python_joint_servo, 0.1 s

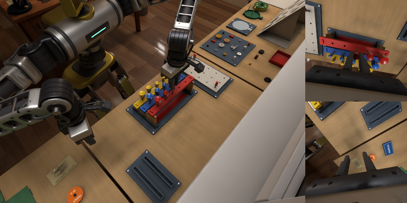R joints 103 74 -83 122 104 -105 -13, 340 -300 1023, 0 0 -100, 90 -44 0, 40. L joints 113 22 -108 97 111 -80 61, 430 56 981, 0 0 -100, -15 -99 0, 17. Torso joints 375. Base. Camera 635 -351 1527, -34 44 -83, 81 59 -2
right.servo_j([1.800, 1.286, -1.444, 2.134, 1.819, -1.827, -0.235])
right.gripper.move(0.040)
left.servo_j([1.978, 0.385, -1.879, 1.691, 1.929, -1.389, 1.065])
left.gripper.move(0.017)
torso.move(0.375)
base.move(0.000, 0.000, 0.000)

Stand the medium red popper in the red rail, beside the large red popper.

left.servo_j([1.972, 0.384, -1.882, 1.691, 1.924, -1.387, 1.067])
left.gripper.move(0.010)
